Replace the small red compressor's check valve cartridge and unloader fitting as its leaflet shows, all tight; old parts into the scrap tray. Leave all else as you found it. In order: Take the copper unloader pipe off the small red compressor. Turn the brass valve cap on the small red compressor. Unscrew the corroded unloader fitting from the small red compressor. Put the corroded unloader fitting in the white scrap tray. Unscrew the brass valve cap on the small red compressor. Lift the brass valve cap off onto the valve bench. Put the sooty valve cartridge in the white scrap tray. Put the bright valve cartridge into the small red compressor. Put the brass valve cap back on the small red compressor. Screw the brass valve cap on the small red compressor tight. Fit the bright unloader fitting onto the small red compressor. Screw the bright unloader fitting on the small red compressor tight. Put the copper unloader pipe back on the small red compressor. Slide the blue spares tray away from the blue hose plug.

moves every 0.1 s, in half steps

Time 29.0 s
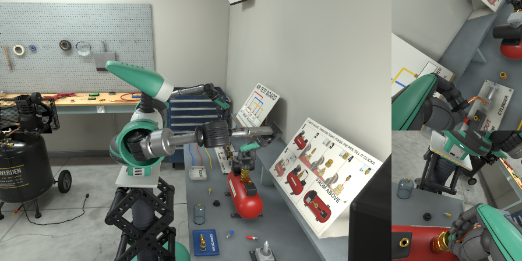C521 R563643507500600500410500543008t514534624i524558625m506556625r490543556l478542550e520582453 L543626616500600500410500544008t515465624i524442625m506442625r490457556l478458551e444598650

R499498498500464500500t504523491
R499498498500444500500
R499498498500438500500t503520492m500490495
R497498499500438500500t502522491i497488495
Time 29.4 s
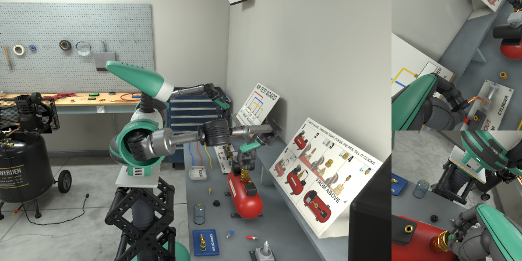C521 R563643507500600500401500512006t517535624i524558625m505555625r490543556l478542550e522584461 L543626616500600500410500544008t515465624i524442625m506442625r490457556l478458551e444598650

R497496497500438500500t500518493i497489496m501492496
R497496497500436500500t497515495i498490497m501494497
R498496496500436500500t496518494i498489496m501494497e497490532
R499496494499426498500t494520492i498487495m500494497
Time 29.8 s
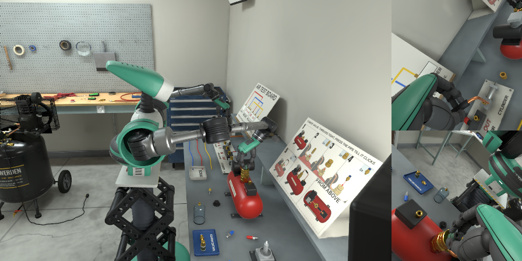C521 R562643507500600501405500469005t522536624i524559625m506552624r490543556l478542550e522584468 L543626616500600500410500544008t515465624i524442625m506442625r490457556l478458551e444598650

R499496494499408498500t492521492
R499496494500392500500
R499496494500386500500t491521492e488456497
R500498496500384500500
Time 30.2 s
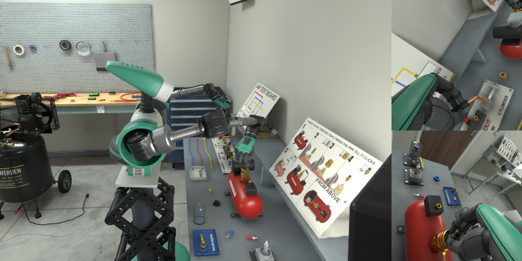C521 R562643507500600501447501415006t518535624i525558625m505554625r490543556l478542550e520578470 L543626616500600500410500544008t515465624i524442625m506442625r490457556l478458551e444598650

R500498496500384500500
R500498496500386500500t496522491i497490496m500491496
R500498496502386499500
R500498496502386499500e474460433
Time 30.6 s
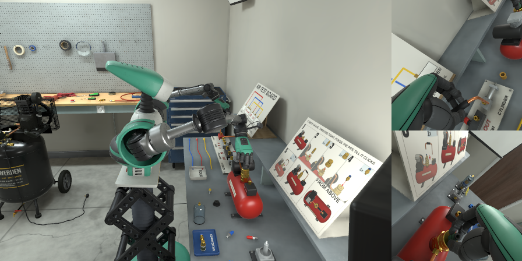C521 R562643507499600500524500403006t516535624i524557625m505555625r490543556l478542550e517570461 L543626616500600500410500544008t515465624i524442625m506442625r490457556l478458551e444598650

R498498496502386499500
R499498498502386499500
R499498498502384499500
R499498498502384499500
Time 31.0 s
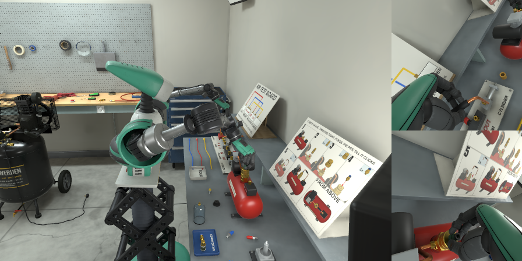C521 R562643507499600500586500449006t516535624i524557625m505555625r490543556l478542550e511566445 L543626616500600500410500544008t515465624i524442625m506442625r490457556l478458551e444598650

R499498498503384501500e458514398
R499498498503386501500
R497498499503388501500
R497498499504394500500
